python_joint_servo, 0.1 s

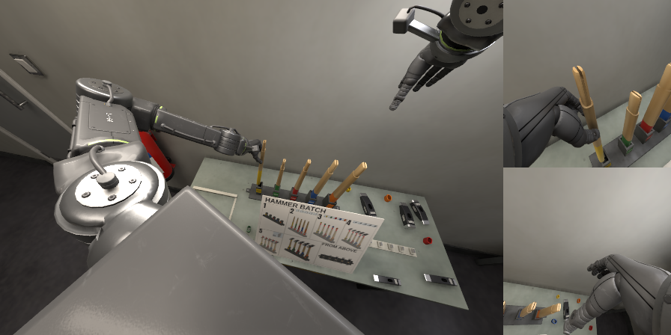R joints 117 16 -96 86 81 -81 71, 569 7 627, 0 0 -100, 100 0 0, 81, tips 13 -10 103, 18 89 104, 3 90 105, -11 90 102, -24 88 86. L joints 77 78 -113 122 19 -37 115, 458 275 302, 14 -43 -89, -93 -36 3, 11, tips 13 -21 104, 13 -52 105, 6 -38 53, -9 -36 47, -18 -36 43. Torso joints 895. Base. Head 39 55. Camera 110 47 834, 44 36 -82, 63 -78 0
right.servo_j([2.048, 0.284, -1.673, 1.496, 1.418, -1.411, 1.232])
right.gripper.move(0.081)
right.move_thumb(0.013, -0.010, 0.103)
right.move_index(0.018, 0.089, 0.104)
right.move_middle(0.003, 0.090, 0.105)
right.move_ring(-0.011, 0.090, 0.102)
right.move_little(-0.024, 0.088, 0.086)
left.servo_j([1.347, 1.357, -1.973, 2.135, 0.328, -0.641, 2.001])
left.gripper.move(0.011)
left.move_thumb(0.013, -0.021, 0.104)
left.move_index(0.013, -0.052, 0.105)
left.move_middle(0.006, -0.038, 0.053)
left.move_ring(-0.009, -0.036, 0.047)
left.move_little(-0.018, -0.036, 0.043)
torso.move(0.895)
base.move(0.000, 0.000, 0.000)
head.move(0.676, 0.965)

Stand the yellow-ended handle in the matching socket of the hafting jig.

left.servo_j([1.347, 1.354, -1.973, 2.136, 0.327, -0.644, 2.004])
left.gripper.move(0.000)
left.move_thumb(0.015, -0.036, 0.100)
left.move_index(0.015, -0.039, 0.100)
left.move_little(-0.018, -0.036, 0.042)
